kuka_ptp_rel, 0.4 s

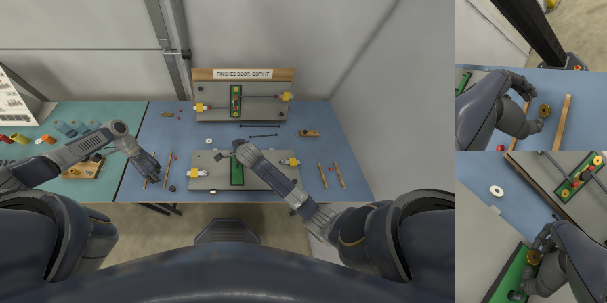R joints 41 19 -85 98 -5 -71 42, 447 -42 43, 0 -1 -100, 99 12 0, 19, tips 17 23 106, 17 71 108, 6 43 70, -10 41 61, -21 40 55. L joints 67 72 -113 73 108 -86 -131, 346 335 46, 0 0 -100, 71 71 0, 37, tips 15 -21 124, 24 -73 125, 7 -73 125, -10 -40 66, -21 -39 60. Torso joints 698. Base. Head 0 60. Camera 99 2 692, 50 0 -87, 0 -100 0

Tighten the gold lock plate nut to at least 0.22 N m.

R: PTP_REL {A1 4.80, A2 20.10, A3 -7.32, A4 -5.87, A5 47.35, A6 16.21, A7 -47.05}
R: GRIP(17.9)
R: SET_middle({middle_x 0.0, middle_y 0.7, middle_z 1.6})
R: SET_ring({ring_x 0.1, ring_y -0.1, ring_z 1.2})
R: SET_little({little_x 0.3, little_y -2.2, little_z 2.9})
L: PTP_REL {A1 0.10, A2 0.06, A3 0.02, A4 0.09, A5 0.03, A6 -0.04, A7 -0.02}
L: GRIP(37.0)
